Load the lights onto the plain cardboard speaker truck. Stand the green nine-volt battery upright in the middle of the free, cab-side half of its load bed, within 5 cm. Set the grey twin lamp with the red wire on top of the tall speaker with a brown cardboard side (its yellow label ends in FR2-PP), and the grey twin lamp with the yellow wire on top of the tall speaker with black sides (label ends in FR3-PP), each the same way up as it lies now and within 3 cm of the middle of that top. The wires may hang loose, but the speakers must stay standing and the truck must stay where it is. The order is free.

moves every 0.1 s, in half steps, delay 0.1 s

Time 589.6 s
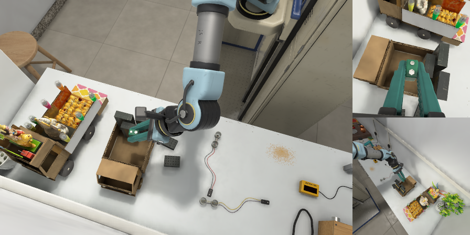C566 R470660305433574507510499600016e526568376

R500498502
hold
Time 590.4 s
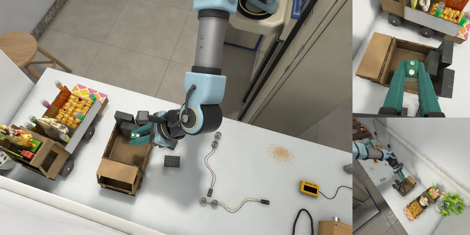C566 R470660304433574507510499600016e526568376

R482536497
R474558495
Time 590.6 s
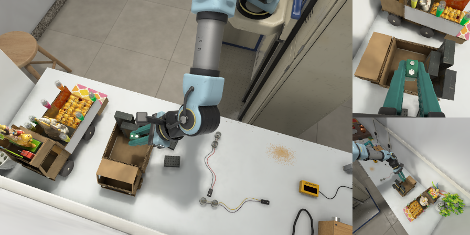C566 R468664304433574507510499600016e525570375

R472572495
R472578497
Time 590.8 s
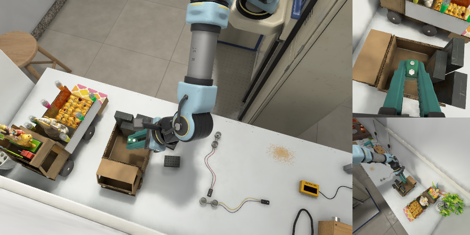C566 R465672303433574507510499599016e522575372

R476574497e477548477
R484560499500498502500e483538483
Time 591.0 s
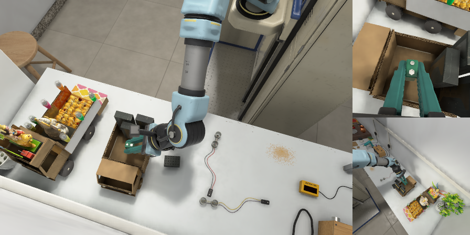C566 R462681303433574507510499599016e520581369

R490542502e488526490
R496520502
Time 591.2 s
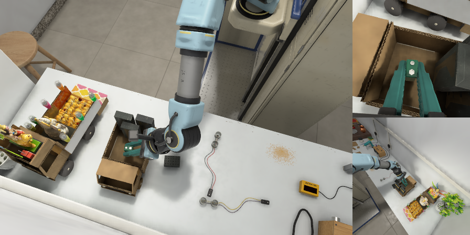C566 R461686303433574507509499600016e519584368

hold
hold
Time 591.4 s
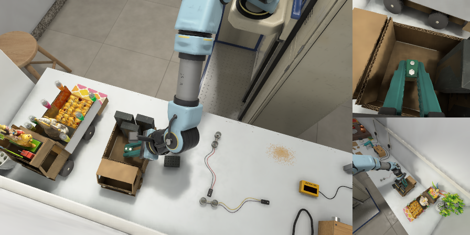C566 R461687303433574507509499600016e518584367

hold
hold
R502498500
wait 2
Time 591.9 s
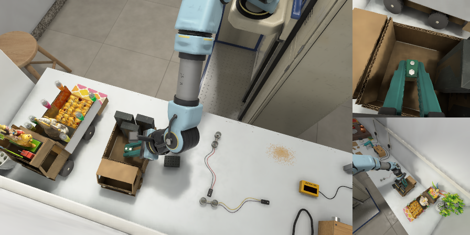C566 R461687303433574507509499600016e518584367

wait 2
R502502500498500500500
R502504500
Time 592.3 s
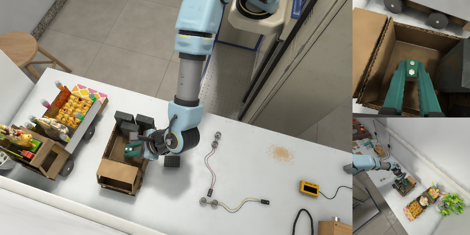C566 R461687303433574507509500600016e518584367

R500504500
R500504500
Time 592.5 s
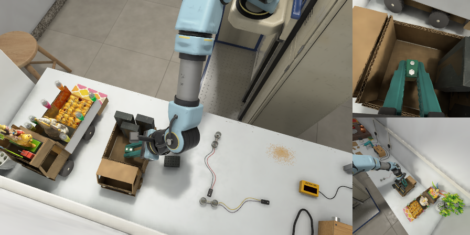C566 R461688303433574506509500600016e518585367

R500504502
R502504502
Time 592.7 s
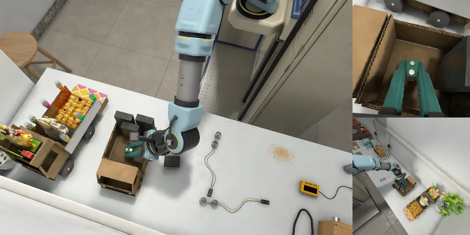C566 R461688303433574506509500600016e518585367

R500498502
hold
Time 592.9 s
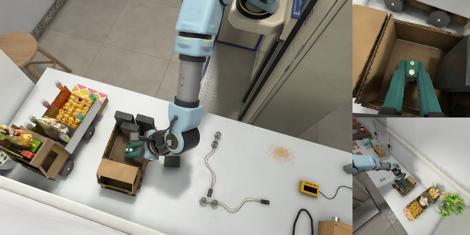C566 R461688303432573506509500600016e518585367

hold
hold
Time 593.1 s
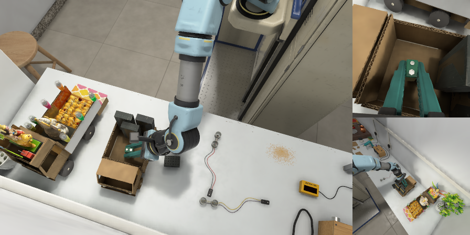C566 R461688303433574506509500600016e518585367

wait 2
R502498500500502500522
hold
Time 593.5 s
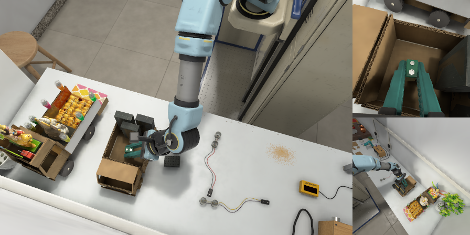C566 R461688303433574507510500600019e518585367

R500498502500500500500
R500498502
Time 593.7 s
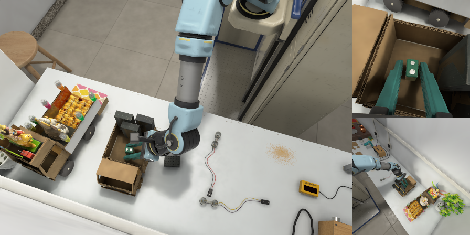C566 R461688303433574507510500599037e518585367

hold
hold
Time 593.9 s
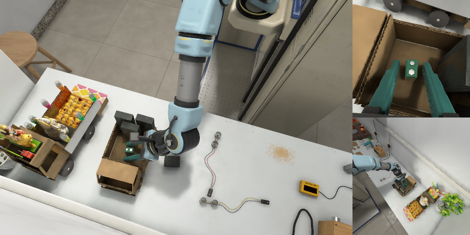C566 R461688303433574507510500600038e518585367

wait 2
R514478501
R528454499
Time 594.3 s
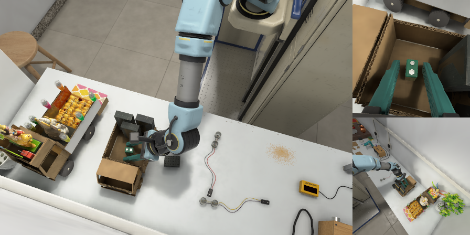C566 R462688303433574507510500599038e519584367

R536426495
R538408495500498500500
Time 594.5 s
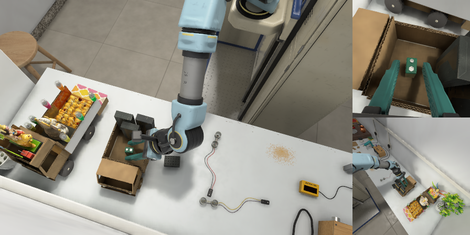C566 R465682302433574507510500600038e522579369

R540400494
R547410488500496498500e525454523
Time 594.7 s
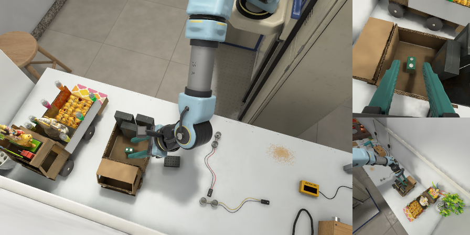C566 R469671302432573506509500600038e526572372

R565448469500488498500e524476507
R580490451500482500500
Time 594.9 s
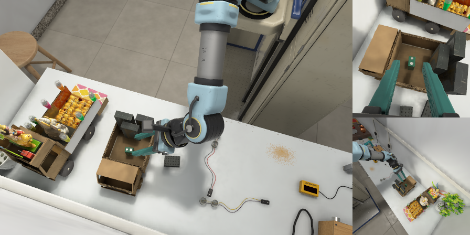C566 R475662300433574504506500600038e528569373

R588522441500480500500
R586536441500478500500
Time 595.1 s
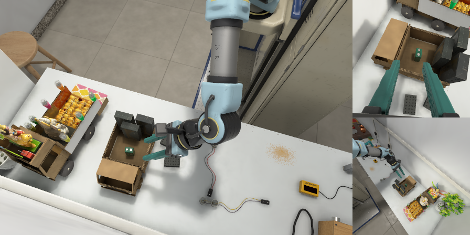C566 R484663293433574499499500600038e532570370

R584546441500478500500
R582550443500478500500
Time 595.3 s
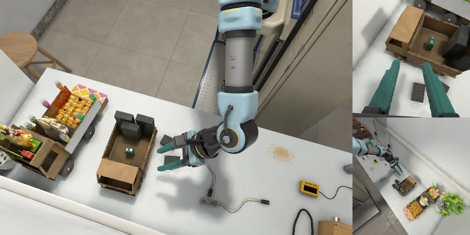C566 R494668287433574494490500600038e535573365

R580554445500478500500e520536459
R576558449500480500500e518542459
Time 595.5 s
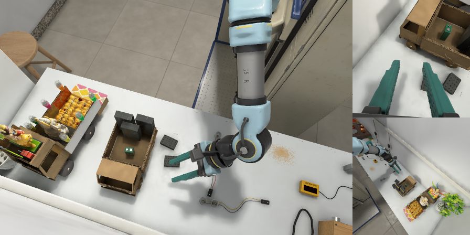C566 R503674281434574488482500598038e538577361

R572566451500480500500
R568570455500482500500
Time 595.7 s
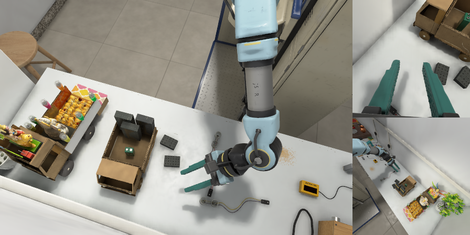C566 R511680275435574484475499597038e540582356

R553560466498486498500
R539546476498488498500
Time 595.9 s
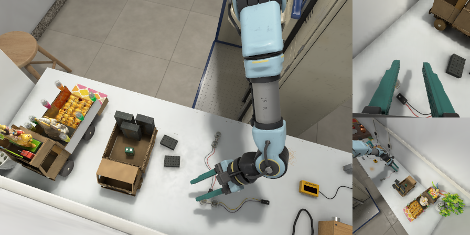C566 R518688270436574480469499595038e543587352

R519524487
R506508496500498500500
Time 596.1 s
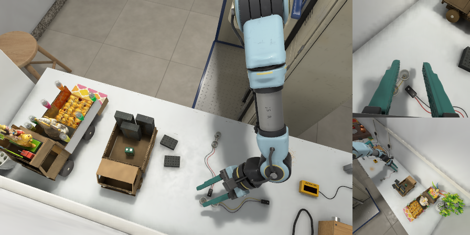C566 R522693268437574477465500594038e544589350

hold
hold
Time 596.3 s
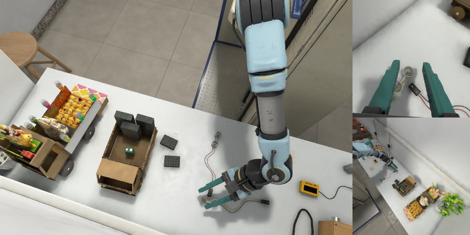C566 R522693267437574477465500594038e544590350

hold
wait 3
R500520500500498500506
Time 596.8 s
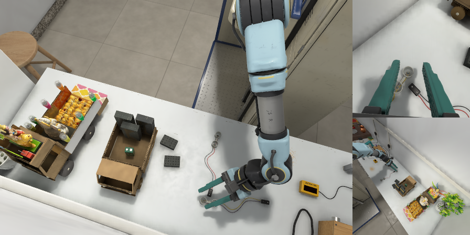C566 R522693267437574477465500594038e544589350

R500542496
R500548496
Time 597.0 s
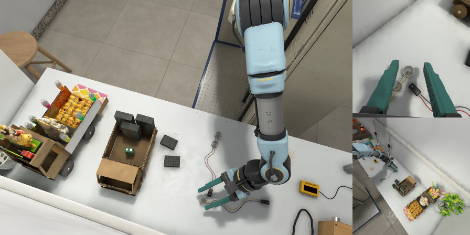C566 R522698267438574476464500593044e544592348

R500538498
R498520500e494518494
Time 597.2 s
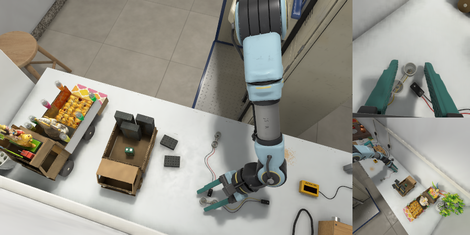C566 R522702267438574476464500593044e544596347

hold
hold
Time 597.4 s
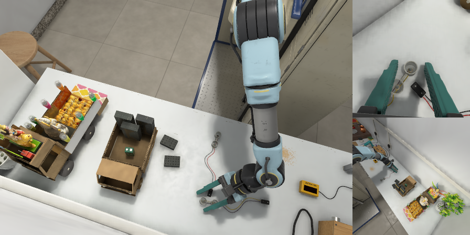C566 R521703267437574476464500593044e544597347

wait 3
R502500500
hold
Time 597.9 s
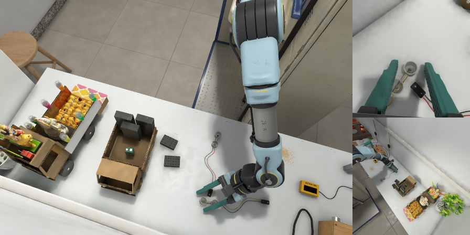C566 R522703267438574476464500593044e544597347

hold
hold
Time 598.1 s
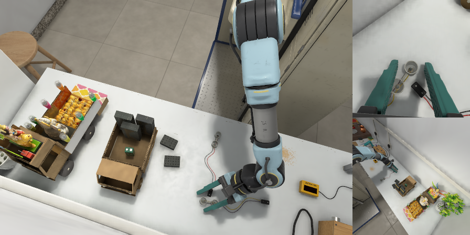C566 R522704266438574476464500593044e544597347

R500498502500498500472
hold
hold
